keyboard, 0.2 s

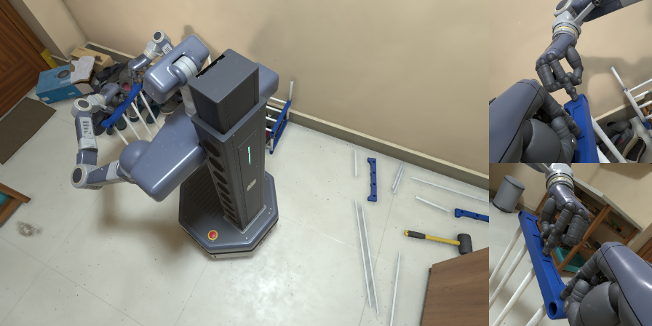R -575 1003 1004, -33 88 -34, -72 -46 -51, 0, tips 21 44 80, 18 46 124, 6 44 74, -10 40 67, -22 38 60. L -613 1003 917, 23 88 41, -29 47 -84, 0, tips 21 -44 81, 17 -48 124, 7 -43 74, -10 -40 66, -23 -39 60. Base. Camera 1586, -5 88 48, 100 5 0

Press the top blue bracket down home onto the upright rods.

R> a1 r8 s1 L> d1 r9 w1 index 0 1 -1
